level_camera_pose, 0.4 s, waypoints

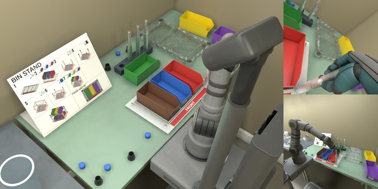R 337 978 1100, 0 100 -1, -20 1 98, 12, tips 11 25 104, 17 49 106, 3 50 105. Base. Camera 1146, 1 74 67, 100 -1 0
R584745525500600499480501598012t500500500i500500500m500500500 B500500500

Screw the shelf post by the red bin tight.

R585745525501600500537500593000t504513497i499489496m500495499
